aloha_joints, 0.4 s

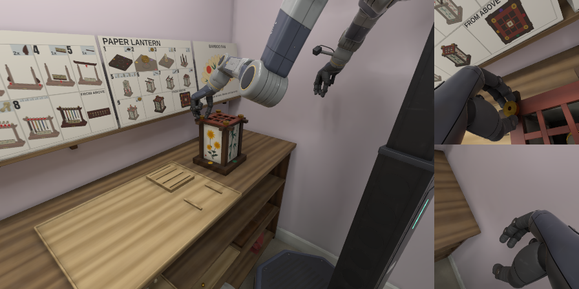R joints -97 76 139 132 -24 -33 -30, 303 -198 328, 0 0 -100, 83 -56 0, 34, tips 15 23 125, 24 71 126, 6 71 125, -10 40 67, -21 39 60. L joints 52 24 -71 82 -9 -69 60, 520 270 229, 0 0 -100, -81 -59 0, 17, tips 14 -30 124, 24 -62 125, 6 -61 125, -10 -40 63, -21 -40 57. Torso joints 835. Base. Camera -256 693 498, 76 -49 -41, -53 -85 3
[0.909, 0.411, -1.242, 1.434, -0.160, -1.213, 1.040, 0.18, 0.014, -0.030, 0.124, 0.024, -0.062, 0.125, 0.006, -0.061, 0.125, -0.010, -0.040, 0.063, -0.021, -0.040, 0.057, -1.690, 1.323, 2.430, 2.298, -0.419, -0.574, -0.528, 0.35, 0.015, 0.023, 0.125, 0.024, 0.071, 0.126, 0.006, 0.071, 0.125, -0.010, 0.040, 0.067, -0.021, 0.039, 0.060, 0.835, 0.000, 0.000, 0.000]

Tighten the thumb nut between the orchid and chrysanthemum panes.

[1.022, 0.420, -1.317, 1.461, -0.065, -1.115, 0.850, 0.01, 0.019, -0.059, 0.112, 0.022, -0.049, 0.120, 0.006, -0.046, 0.118, -0.010, -0.040, 0.059, -0.020, -0.041, 0.055, -1.689, 1.325, 2.429, 2.299, -0.421, -0.574, -0.529, 0.35, 0.015, 0.023, 0.125, 0.024, 0.071, 0.126, 0.006, 0.071, 0.125, -0.010, 0.041, 0.066, -0.021, 0.039, 0.060, 0.835, 0.000, 0.000, 0.000]
